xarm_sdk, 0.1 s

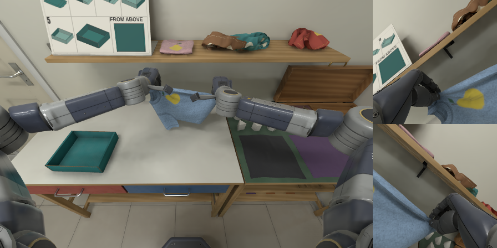R 674 -129 1069, 57 -5 -82, 82 -7 57, 0, tips 14 37 125, 21 51 126, 4 50 125, -13 47 122, -28 49 110. L 696 128 1094, 57 -5 -82, -82 7 -57, 0, tips 14 -42 125, 22 -53 126, 5 -51 126, -12 -47 122, -28 -49 109. Base. Head 0 46. Camera 116 0 1445, 69 0 -72, 0 -100 0
right.set_servo_cartesian([674.1, -129.1, 1069.3, 145.2, 0.3, 85.1])
right.set_gripper_position(0)
right.move_thumb(14.5, 37.2, 124.6)
right.move_index(20.5, 51.0, 125.7)
right.move_middle(3.6, 49.7, 125.2)
right.move_ring(-12.6, 47.4, 121.8)
right.move_little(-27.8, 48.6, 109.5)
left.set_servo_cartesian([696.0, 127.9, 1094.3, -145.3, -0.3, -94.9])
left.set_gripper_position(0)
left.move_thumb(14.5, -42.1, 124.9)
left.move_index(22.1, -53.3, 126.3)
left.move_middle(5.4, -51.4, 126.2)
left.move_ring(-12.4, -47.0, 121.8)
left.move_little(-27.5, -49.2, 109.4)
base.move(0.0, 0.0, 0.0)
head.move(-0.1, 45.8)

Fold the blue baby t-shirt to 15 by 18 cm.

right.set_servo_cartesian([669.9, -135.6, 1052.9, 142.7, 0.5, 82.1])
right.set_gripper_position(3)
right.move_thumb(17.6, 60.9, 114.8)
right.move_index(19.5, 36.7, 119.6)
right.move_middle(4.8, 44.4, 122.5)
right.move_ring(-12.6, 47.3, 121.8)
right.move_little(-27.9, 48.6, 109.5)
left.set_servo_cartesian([703.9, 117.3, 1092.0, -142.3, -0.5, -97.9])
left.move_thumb(21.5, -85.4, 97.8)
left.move_index(18.4, -27.9, 113.0)
left.move_middle(4.9, -37.1, 118.2)
left.move_ring(-12.4, -47.2, 121.7)
left.move_little(-27.5, -50.0, 109.4)
base.move(0.0, 0.1, 0.0)
head.move(0.0, 45.7)
